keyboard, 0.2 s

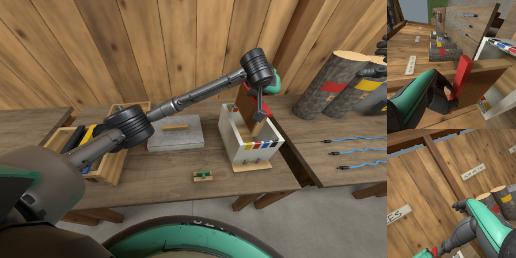R 390 103 297, -61 20 77, 69 -34 64, 96, tips 15 -12 123, 21 106 124, 4 106 125, -13 107 122, -28 104 102. L 227 274 419, -7 71 70, -100 0 -10, 10, tips 15 -29 124, 15 -63 125, 6 -45 63, -10 -43 56, -22 -41 51. Base. Head 10 47. Camera 586, 0 75 66, 100 0 0

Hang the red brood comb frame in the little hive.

L> d5 f2 s1 q1 x10
